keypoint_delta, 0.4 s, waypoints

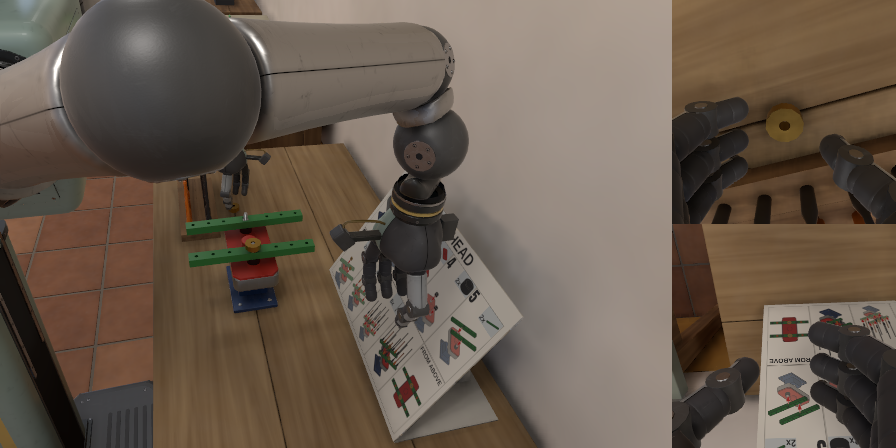R 113 458 461, -1 100 1, -30 -1 95, 34, tips 0 -26 145, 23 25 147, 0 26 147, -23 25 147. L -211 700 1050, -1 100 0, -8 0 -100, 48, tips 0 34 145, 23 -32 146, 0 -32 146, -23 -32 147. Base. Camera 746, 4 59 81, 100 -8 0

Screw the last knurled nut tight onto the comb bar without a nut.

R500500500501500496499500504t500500500i500501500m500500500r500499500 L502526500501500525498500473t500485500i500514501m500514501r500516500 B500500500
